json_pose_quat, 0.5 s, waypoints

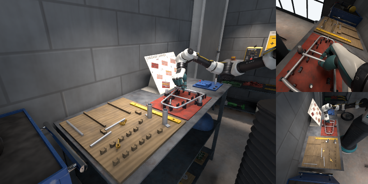R 433 -379 76, -29 24 -93, 65 76 0, 0, tips 15 37 124, 16 57 125, 7 45 63, -10 43 56, -22 42 51. Base. Camera 682 505 393, 6 -93 -36, -100 -5 -2
{"arm": {"position": [0.433, -0.379, 0.076], "rotation": [0.179, -0.337, -0.922, -0.066], "gripper": 0.000, "thumb": [0.015, 0.037, 0.124], "index": [0.016, 0.057, 0.125], "middle": [0.007, 0.045, 0.063], "ring": [-0.010, 0.043, 0.056], "little": [-0.022, 0.042, 0.051]}, "base": [0.000, 0.000, 0.000]}

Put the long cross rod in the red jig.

{"arm": {"position": [0.435, -0.379, 0.058], "rotation": [0.177, -0.348, -0.918, -0.065], "thumb": [0.017, 0.052, 0.119], "index": [0.019, 0.042, 0.120], "ring": [-0.010, 0.044, 0.056], "little": [-0.021, 0.042, 0.051]}}
